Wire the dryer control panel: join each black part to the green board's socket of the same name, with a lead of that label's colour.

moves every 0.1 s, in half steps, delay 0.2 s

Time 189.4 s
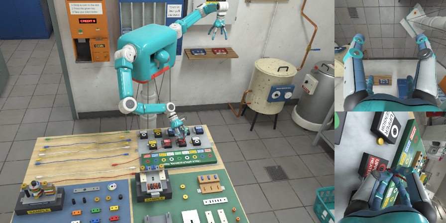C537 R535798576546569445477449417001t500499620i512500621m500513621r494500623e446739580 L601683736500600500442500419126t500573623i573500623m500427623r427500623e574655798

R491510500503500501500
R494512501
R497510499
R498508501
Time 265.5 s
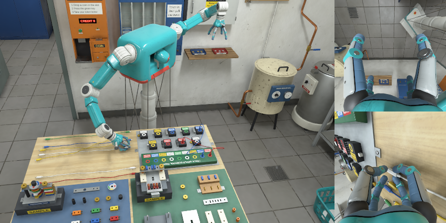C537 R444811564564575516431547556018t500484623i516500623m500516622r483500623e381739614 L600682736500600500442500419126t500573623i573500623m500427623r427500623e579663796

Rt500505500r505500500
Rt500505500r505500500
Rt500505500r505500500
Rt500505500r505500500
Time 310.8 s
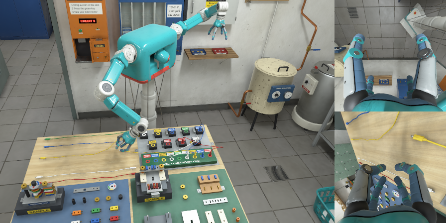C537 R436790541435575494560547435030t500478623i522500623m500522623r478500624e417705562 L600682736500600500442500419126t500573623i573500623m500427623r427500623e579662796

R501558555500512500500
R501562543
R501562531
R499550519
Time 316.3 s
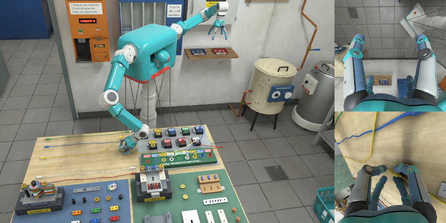C537 R437811555434575499554546430021t500483623i516500622m500517622r482500623e421720567 L601683736500600500442500419126t500573623i573500623m500427623r427500623e579662796

Rt500505500r505500500
Rt500505500r505500500
Rt500505500r506500500
Rt500505500r506500500
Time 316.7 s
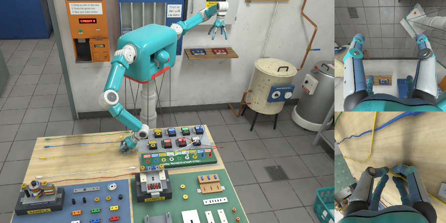C537 R436811555434575499554546430014t500488623i516500622m500516622r487500623e421720567 L600682736500600500442500419126t500573623i573500623m500427623r427500623e579662796

Rt500505500r506500500
Rt500505500r506500500
Rt500504498i496500499m500497499r506500497
Rt500516488i478500487m500478487r524500481
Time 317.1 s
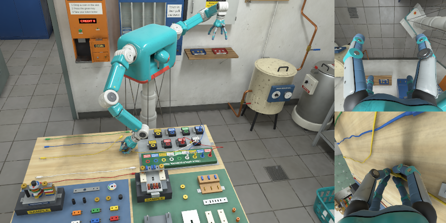C537 R436811555434575499554546430010t500493624i516500622m500516622r492500625e421720567 L601682736500600500442500419126t500573623i573500623m500427623r427500623e579662796

Rt500527476i464500470m500464471r537500461
Rt500530470i460500460m500460461r540500451
Rt500528473i462500462m500462463r539500453
Rm500462462
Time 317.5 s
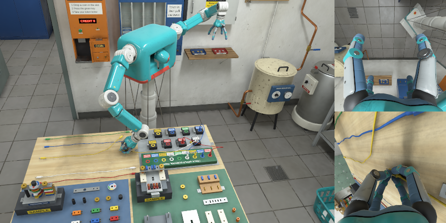C537 R436811556434575499554547430002t500498620i513500621m500513621r494500622e421720567 L601682736500600500442500419126t500573623i573500623m500427623r427500623e579662796

Rt500526475r539500454
hold
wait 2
R501478502
R505452504500500496500
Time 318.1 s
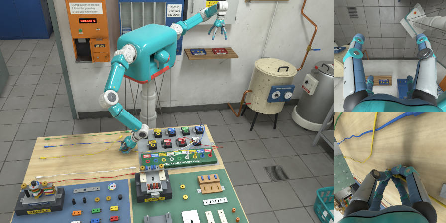C537 R436811556434575499554547430001t500498620i512500621m500513621r494500622e421720567 L600683736500600500442500419126t500573623i573500623m500427623r427500623e579662796

R512426509497504483500t500524478i464500465m500464466r538500458e462434482
R523414521495508466500t500520484i469500474m500469475r533500468
R535422531492510457500
R541440537492510452500t500522480i466500469m500466470r536500463
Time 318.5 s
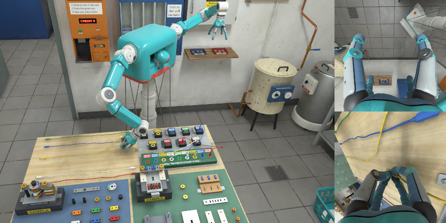C537 R439800557441581499557540429001t500498620i512500621m500513621r494500622e413707564 L601682736500600500442500419126t500573623i573500623m500427623r427500623e579663796

R549458539491510448500t500525477i463500464m500463465r538500457
R553470541492510445500t500526475i462500462m500462462r539500454
R554482543491510448500t500522481i466500470m500466470r536500463
R553490541491510448500t500521482i467500472m500467473r535500466
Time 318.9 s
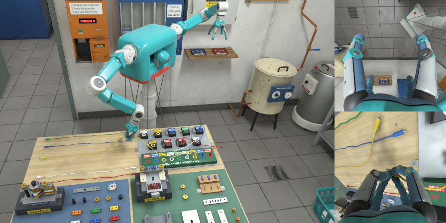C537 R450788565476597496562512422001t500498620i512500621m500513621r494500622e402694566 L600682736500600500442500419126t500573623i573500623m500427623r427500623e579663796

R553494541491510448500t500518485i471500477m500470477r532500471
R557498544490510446500
R559502545490510446500
R560504546492510445500t500520484i469500474m500469475r533500468
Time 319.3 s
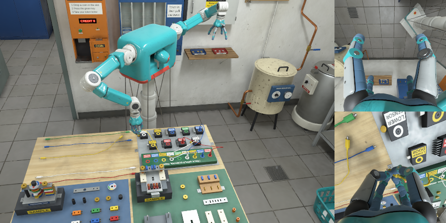C537 R463787574515598489555483418001t500498620i512500621m500513621r494500622e396693569 L600682736500600500442500419126t500573623i573500623m500427623r427500623e579663796

R565508546493510447500t500519484i469500475m500469476r533500469
R568514549491512448500t500521482i467500472m500467472r535500465
R570526548491510455500i468500473m500468474r534500467
R567536543492508465500i467500472m500467472r535500465e500620578
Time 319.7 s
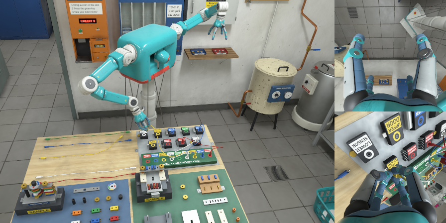C537 R478788585552584481536459416001t500498620i512500621m500513621r494500622e389712579 L600682736500600500442500419126t500573623i573500623m500427623r427500623e579663796

R549540530494504481500t500518485i471500477m500470477r532500471e513586557
R526538518e516550532
R508522507
hold
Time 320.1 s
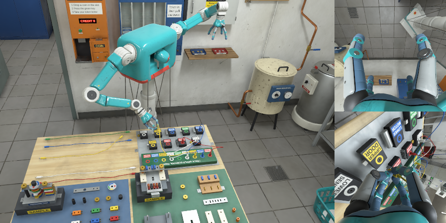C537 R491796593567570475522449417001t500498620i512500621m500513621r494500622e391732591 L600682736500600500442500419126t500573623i573500623m500427623r427500623e579662796

R500498500
hold
hold
hold
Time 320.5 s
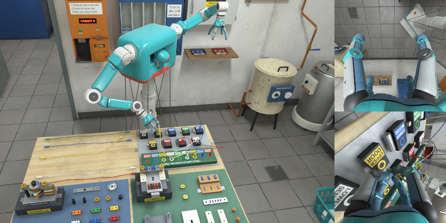C537 R491798593567570475522449417001t500498620i512500621m500513621r494500622e391732592 L600682736500600500442500419126t500573623i573500623m500427623r427500623e579662796

R499506507
R501514513
R500516512
R498514505
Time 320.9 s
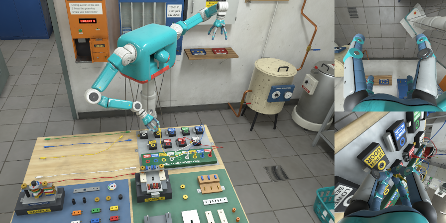C537 R492800594567570475522449417001t500498620i512500621m500513621r494500622e391734593 L600682736500600500442500419126t500573623i573500623m500427623r427500623e579662796

R498510501
R500508500
R500508500
R497508499t500520484i469500474m500469475r534500468
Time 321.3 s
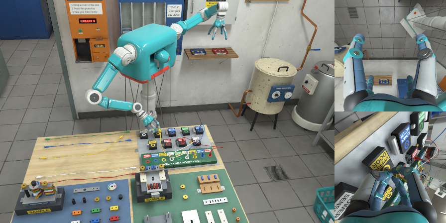C537 R492803595567570475522449417001t500498620i512500621m500513621r494500622e392736595 L600682736500600500442500419126t500573623i573500623m500427623r427500623e579662796

R498508501t500522480i466500469m500465469r536500462
Rt500524477i463500464m500463464r538500456
Rt500525476i462500462m500462462r539500454
R500502500
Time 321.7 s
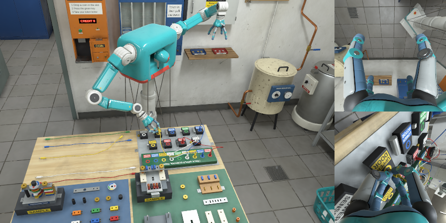C537 R492804595567569475522449417001t500498620i512500621m500513621r494500622e392736595 L600682736500600500442500419126t500573623i573500623m500427623r427500623e579662796

hold
R500504500
R500512500
R500518500
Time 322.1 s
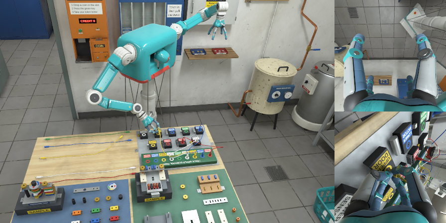C537 R492804595567569475522449417001t500499619i512500621m500513621r494500622e392736595 L600682736500600500442500419126t500573623i573500623m500427623r427500623e579662796

R500522500
R500520500t500525476
R500520500
hold
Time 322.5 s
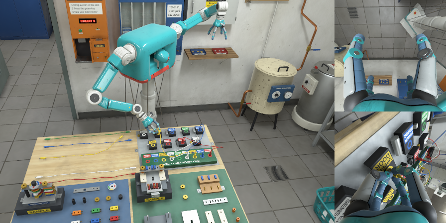C537 R492805595568569474521448417001t500499619i512500621m500513621r494500622e392737597 L600682736500600500442500419126t500573623i573500623m500427623r427500623e579662796

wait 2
R500512500
R500506500
R500500500
R500494500
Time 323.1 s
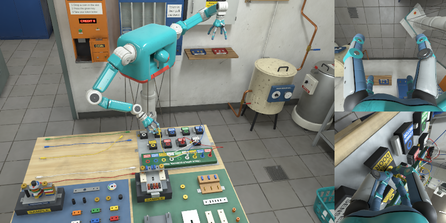C537 R492805595568569475522448417001t500499619i512500621m500513621r494500622e392737596 L600683736500600500442500419126t500573623i573500623m500427623r427500623e579662796

hold
Rt500523479i465500466m500464467r537500460
Rt500525476i462500461m500462462r539500454
hold
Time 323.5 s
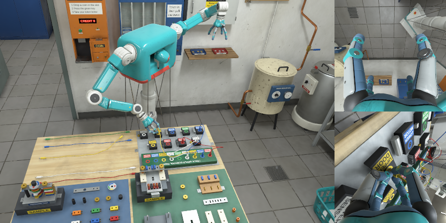C537 R492805595567570475522449417001t500499619i512500621m500513621r494500622e392737596 L600682736500600500442500419126t500573623i573500623m500427623r427500623e579662796

Ri462500462m500462463r539500455
Rt500516485i470500474m500469475r530500470
R500498500t500497498i490500493m500489493r507500492
Rt500482503i507500501m500506501r487500500
R498496501t500481504i510500502m500509502r485500502
R498494501i510500503m500510503
R497490502t500491503i508500502m500508503r490500503
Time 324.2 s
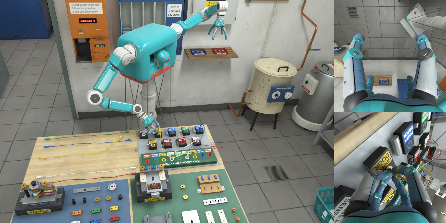C537 R492805595567570475522449417012t500490620i515500621m500515621r490500620e392737596 L600682736500600500442500419126t500573623i573500623m500427623r427500623e579662796

R483476507t500493503i502500501m500503501r492500502e486482492
R474458510502502499500t500494502m500499500r494500501e474468490
R471442509511510499500t500499500r499500500
R473434508520518498500t500501499
